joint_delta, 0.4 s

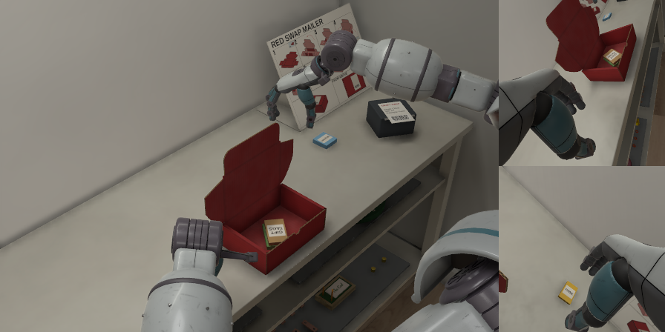R joints 87 47 -54 80 64 -63 8, 894 -334 177, -1 0 -100, 95 31 -1, 88, tips 21 4 153, 30 113 155, 6 113 155. L joints 60 60 -40 122 61 -63 4, 637 222 147, 6 3 -100, -72 69 -3, 60, tips 21 -18 153, 30 -98 155, 6 -99 154. Torso joints 445. Base. Camera -90 835 1154, 56 -57 -60, -71 -70 0

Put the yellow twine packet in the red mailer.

R492421478361431576527501t500499500i500500500m500500500 L501501501502501500501501t500500500i500500500m500500500 T499 B500500500
